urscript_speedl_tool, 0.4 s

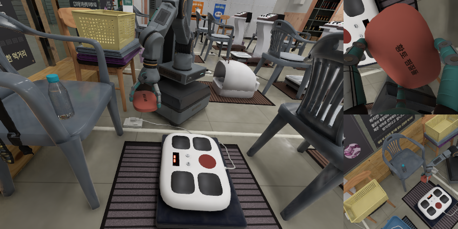R -81 365 648, -4 99 -9, -71 4 70, 136, tips 0 -75 148, 66 37 147, -66 40 148. Camera 799, 5 57 82, 100 -9 0

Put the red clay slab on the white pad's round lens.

speedl(in_tool([-0.102, -0.159, 0.127, 0.03, -0.02, -0.33]), a=5)
rq_move(38)
set_thumb([0.003, -0.004, 0.000])
set_index([-0.004, -0.001, 0.000])
set_middle([-0.002, 0.003, 0.000])
